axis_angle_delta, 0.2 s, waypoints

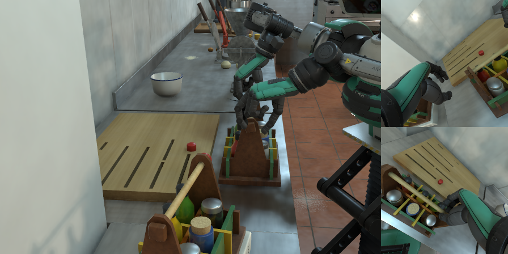R 387 -138 163, -15 9 -98, 92 -36 -18, 7, tips 15 38 125, 22 61 125, 3 59 123, -10 40 66, -22 39 60. L 490 95 189, 24 -13 -96, -83 49 -27, 32, tips 15 -23 125, 23 -70 125, 6 -70 125, -10 -40 66, -21 -39 60. Base. Camera 896 930 549, -27 -89 -36, -95 30 -3

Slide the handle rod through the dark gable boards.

right position: 0.1 0.3 0.0; rotation: -0.59 -0.76 0.27 1.9; gripper: 0.0; thumb: 0.0 1.1 -0.3; index: 0.0 -0.5 -0.2; middle: 0.1 -0.5 -0.2; little: 0.0 0.0 0.0
left position: 0.0 0.0 0.0; gripper: 3.3; thumb: 0.0 0.0 0.0; index: 0.0 0.0 0.0; middle: 0.0 0.0 0.0; ring: 0.0 0.0 0.0; little: 0.0 0.0 0.0
base: 0.0 0.0 0.0
